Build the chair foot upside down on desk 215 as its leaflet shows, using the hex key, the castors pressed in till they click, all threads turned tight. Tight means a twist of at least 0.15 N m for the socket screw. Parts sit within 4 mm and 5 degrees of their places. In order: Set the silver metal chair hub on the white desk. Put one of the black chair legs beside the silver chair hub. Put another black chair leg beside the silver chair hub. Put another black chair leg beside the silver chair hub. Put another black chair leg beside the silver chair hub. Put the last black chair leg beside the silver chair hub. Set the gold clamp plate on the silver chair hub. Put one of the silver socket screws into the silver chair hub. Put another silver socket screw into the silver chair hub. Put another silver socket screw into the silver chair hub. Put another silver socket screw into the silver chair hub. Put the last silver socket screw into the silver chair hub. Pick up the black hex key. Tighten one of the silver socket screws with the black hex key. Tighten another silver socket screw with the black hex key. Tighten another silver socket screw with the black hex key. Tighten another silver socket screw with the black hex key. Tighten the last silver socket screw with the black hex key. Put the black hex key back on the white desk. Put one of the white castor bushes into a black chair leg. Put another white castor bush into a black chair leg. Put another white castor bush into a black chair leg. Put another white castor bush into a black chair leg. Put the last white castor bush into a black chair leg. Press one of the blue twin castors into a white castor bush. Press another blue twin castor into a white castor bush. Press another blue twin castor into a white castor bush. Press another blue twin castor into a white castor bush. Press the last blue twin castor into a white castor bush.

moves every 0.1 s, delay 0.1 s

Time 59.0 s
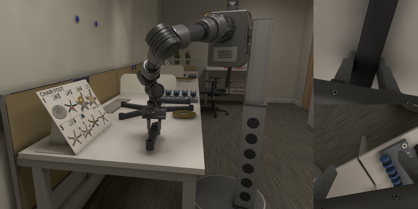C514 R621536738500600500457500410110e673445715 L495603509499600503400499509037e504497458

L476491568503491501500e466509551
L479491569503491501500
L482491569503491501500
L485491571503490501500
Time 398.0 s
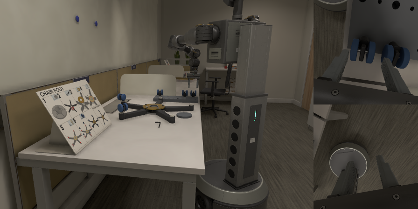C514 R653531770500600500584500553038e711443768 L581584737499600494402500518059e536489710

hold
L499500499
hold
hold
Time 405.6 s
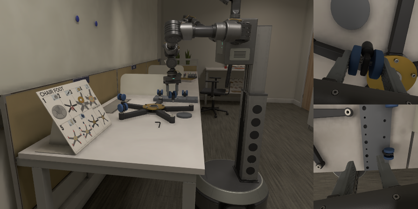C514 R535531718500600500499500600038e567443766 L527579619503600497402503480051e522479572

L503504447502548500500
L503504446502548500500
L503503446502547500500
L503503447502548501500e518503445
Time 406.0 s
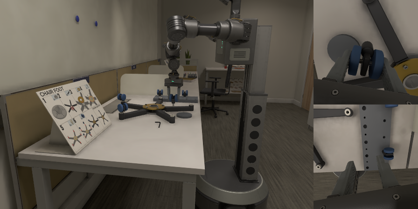C514 R535531718500600500499500600038e568443767 L528580600502600498409503541051e525476553

L503504448502547501500e521503445
L503504453501543501500e521505452
Re499497500 L502502462500535501500e521507459
L502502477500521501500
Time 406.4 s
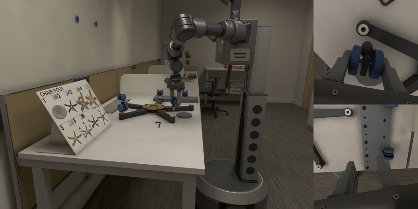C514 R535530718500600500499500600038e568443766 L529581581501600500446500584051e532477533

L501501490500509500500
L500500499500502500500
L499499501
hold
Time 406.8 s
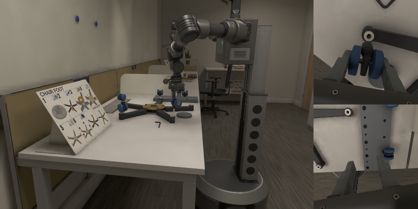C514 R535531718500600500499500600038e567443766 L529582577500600500458500591051e536479526

L497503499
L493511498501501500500
L491516498
L494514499
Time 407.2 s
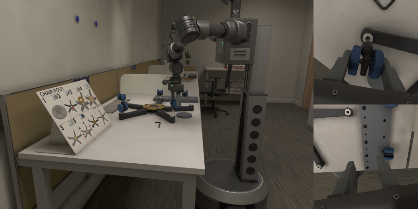C514 R535531718500600500499500600038e567443766 L527584576500600501459500591051e536480526

L498510500
L500508501
L501506500
L501503500
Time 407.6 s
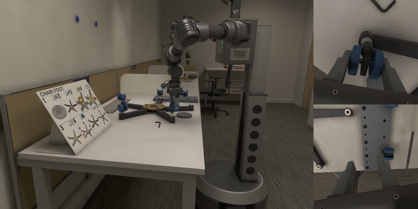C514 R535531718500600500499500600038e567443766 L526589576500600501459499591051e536483527

L500501500
hold
hold
hold
L500505500
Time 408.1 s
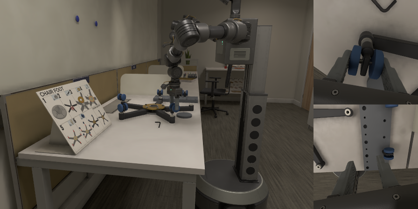C514 R535531718500600500499500600038e567443766 L527589576500600501459499591051e536484527

L500511500
L500513500
L500511500
L500509501
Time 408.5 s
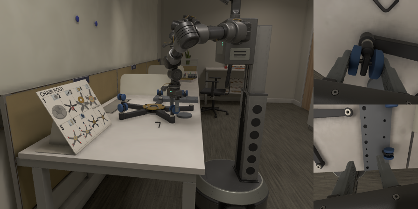C514 R535531718500600500499500600038e567443766 L527592576500600501459500591051e535486527

L499511501
hold
hold
L500506500
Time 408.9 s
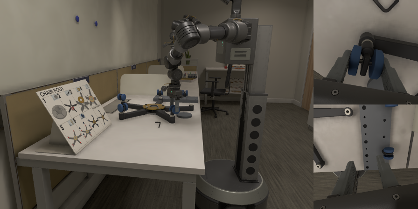C514 R536530718499600500499500600038e567443766 L527592576500600501459499591051e536487527

L500502500
R498500500 L500499500
L499497501
L499496501
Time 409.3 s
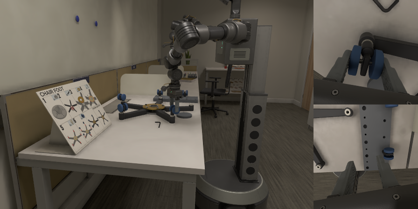C514 R535531718500600500499500600038e567443766 L527592576500600501459499591051e536487527

hold
L500496500
R500500500
hold
L500496500500500500514
hold
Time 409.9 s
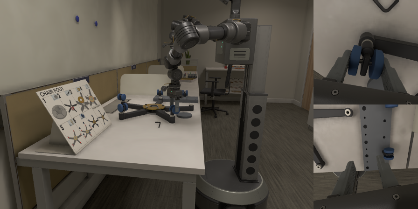C514 R535531718500600500499500600038e567443766 L527592576500600501459499591051e536487527

hold
hold
L501500500
hold
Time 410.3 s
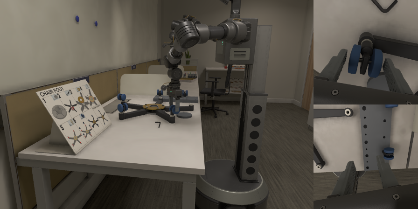C514 R535531718500600500499500600038e567443766 L526591576500600501459499591065e536486527

R497506504500495500521 L500492500
R492517511500487500500 L500474500e500479499
R485532519499477500500 L500464501
R478544527499468501500 L500467501500501500500
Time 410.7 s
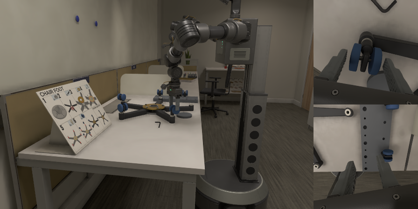C514 R534533719500600500492500600041e567444767 L526588576500600501459499591065e536483526

R474552531498462501500 L498465502500502500500
R472555533499459501500 L495451502499505500500
R471556533499458502500 L494436503499507500500
R472555533499458502500e493538502 L494430503499508500500e509449498
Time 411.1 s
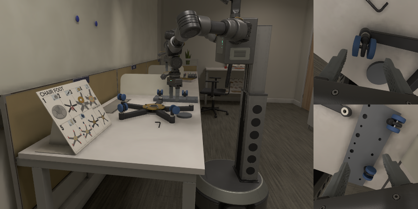C514 R525551730500600498449502586059e565456770 L526573577500600501461499592065e537472525

R472555534498458503500 L495429503500508499500e512450500
R472555533499458503500e491541497 L494429504500509499500e514451500
R474549530499462503500e490536494 L495437504500508499500e514454503
R478542525499468502500e490532492 L495448503499507500500e514456506
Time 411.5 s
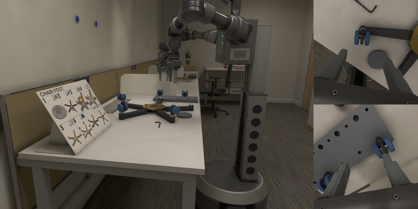C514 R514572743500600496412502547059e561470770 L524546578500600500471499596065e541454524

R484528517499478502500e493522493 L497465501e510469506
R492515508500488502500 Le505484504
L500495500
hold
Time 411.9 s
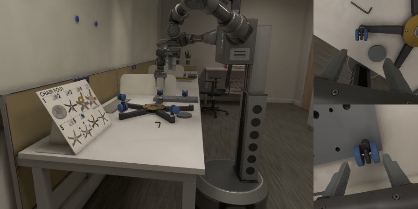C514 R508584750500600494401501517059e558480767 L522531579499600500477500597065e545442526

R499499500
hold
hold
R500508500499500500500
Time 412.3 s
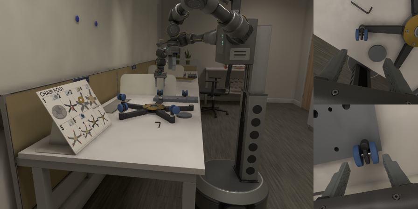C514 R508584750499600495401500516059e558480767 L522531579500600500477500597065e545441526

R500517500
R500530499
R499537498
R499530498
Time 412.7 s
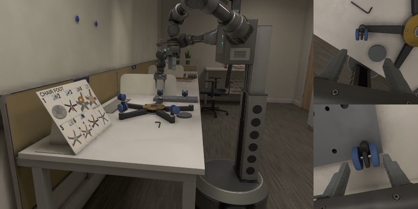C514 R508590750499600494401500516059e557484766 L522531579500600500477500597065e545441526

R500516499
hold
R501500500
hold
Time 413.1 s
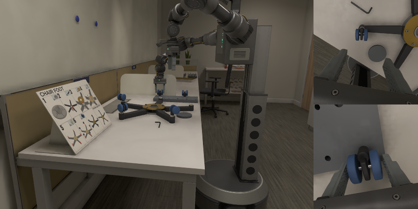C514 R508598749499600494401500516059e556489764 L522531579500600500477500597065e545441526

R500500500500500500460
R500500500500500500460
R500500500500500500460
R500500500500500500490
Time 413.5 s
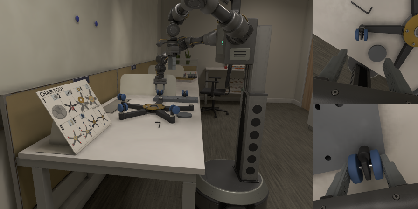C514 R508598749499600494401500516052e556489764 L522531579500600500477500597065e545441526

R500500500500500500490
R500500500500500500490
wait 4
R500485500
R500472499500502500500
R499470496500512500500
